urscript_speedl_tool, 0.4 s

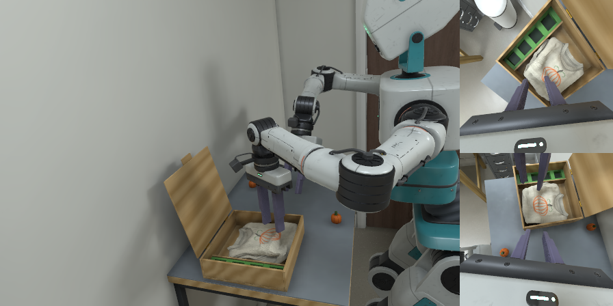R 127 479 922, -29 89 -35, -77 0 64, 33. L 48 496 771, 0 100 0, -55 0 83, 44. Base. Camera 609, -5 34 94, 99 14 0

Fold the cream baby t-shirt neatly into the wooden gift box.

speedl(in_tool([0.068, -0.018, 0.062, 0.15, 0.09, -0.31]), a=5) # right
rq_move(180) # right
speedl(in_tool([-0.003, -0.012, 0.016, 0.00, 0.00, -0.67]), a=5) # left
rq_move(183) # left
set_base([0.000, 0.000, 0.000])
